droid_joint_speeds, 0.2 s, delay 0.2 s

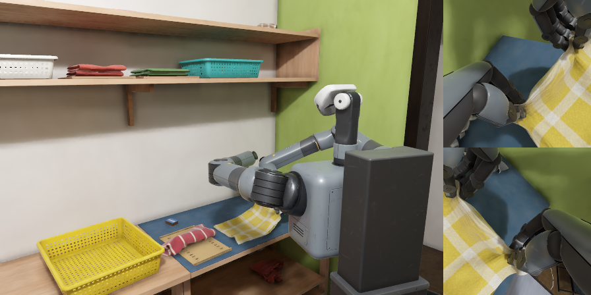R joints 105 31 -104 88 -96 89 -45, 518 -26 89, -1 1 -100, 51 -86 -2, 0, tips 18 41 123, 24 58 124, 6 53 126, -13 48 121. L joints 80 34 -73 62 117 -64 -57, 655 12 88, 0 1 -100, 4 100 1, 0, tips 16 -40 124, 24 -53 126, 6 -52 126, -13 -48 121. Torso joints 603. Base. Camera -714 583 663, 94 -26 -20, -27 -96 -2

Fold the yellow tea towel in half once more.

[0.07, 0.02, 0.05, 0.02, 0.03, 0.04, -0.07, 1.00, 0.000, 0.000, 0.000, 0.000, 0.000, 0.000, 0.000, 0.000, 0.000, 0.000, 0.000, 0.000, 0.02, 0.16, 0.01, 0.19, 0.00, 0.01, 0.13, 1.00, 0.000, 0.000, 0.000, 0.000, 0.000, 0.000, 0.000, 0.000, 0.000, 0.000, 0.000, 0.000, 0.000, 0.000, 0.000, 0.00]
